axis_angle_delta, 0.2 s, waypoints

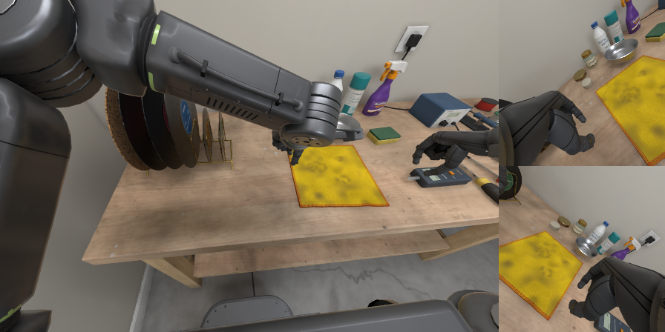R 353 -422 166, 0 7 -100, 100 -4 0, 12, tips 13 21 104, 14 56 104, 5 36 62, -8 34 55, -18 33 49. L 425 -143 151, -1 -7 -100, -100 3 0, 12, tips 13 -21 104, 14 -55 104, 5 -36 62, -8 -34 55, -18 -33 49. Camera 130 -10 463, 66 -6 -75, -10 -100 0

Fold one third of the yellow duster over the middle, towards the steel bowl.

right position: 0.6 0.4 -4.3; rotation: 0.90 -0.06 -0.44 2.3; gripper: 2.0; thumb: -0.1 -0.4 0.1; index: -0.1 0.6 0.1; middle: 0.1 0.0 0.1; ring: 0.0 0.1 0.1; little: 0.0 0.0 0.1
left position: -1.8 -2.6 -3.4; rotation: -0.89 -0.11 -0.45 2.2; gripper: 1.9; thumb: -0.1 0.4 0.1; index: 0.0 -0.6 0.1; middle: 0.1 0.0 0.1; ring: 0.0 0.0 0.1; little: 0.0 0.1 0.1
